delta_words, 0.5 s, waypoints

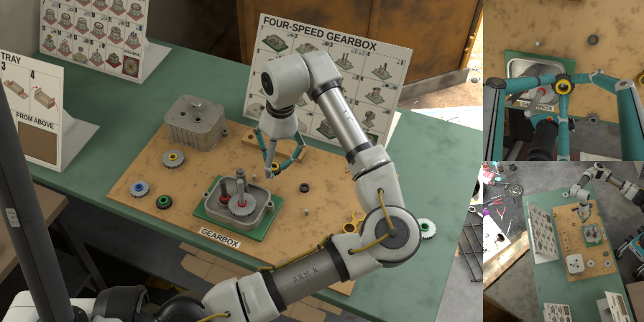R 7 1003 815, -8 100 5, 64 9 -76, 27, tips 0 -20 198, 16 10 199, -18 10 199. Base. Camera 1157, -5 77 64, 100 7 0

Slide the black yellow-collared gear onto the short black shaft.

R left 118 up 11 near 14 tipnear 3 cw 7 tipright 5 close 15t500518494i476486490m524485490 B500500500
